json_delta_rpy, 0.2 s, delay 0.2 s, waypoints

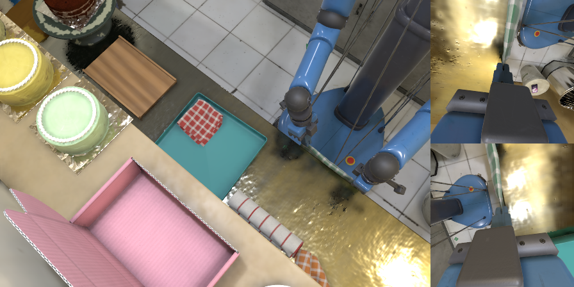R 386 -31 869, 3 38 -93, 100 0 3, 2. L 386 190 865, 0 0 -100, -100 0 0, 2. Base. Camera 864 76 2078, -20 -26 -94, -68 73 -5

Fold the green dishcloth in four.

{"right": {"position": {"x": 47.0, "y": -0.2, "z": 0.3}, "rotation": {"roll": -0.4, "pitch": -2.7, "yaw": -0.1}}, "left": {"position": {"x": 47.6, "y": 0.3, "z": 1.2}, "rotation": {"roll": -0.1, "pitch": -2.6, "yaw": 0.0}, "grip": 0.02}, "base": {"forward": 0.0, "left": -0.4, "turn_left": 0.0}}
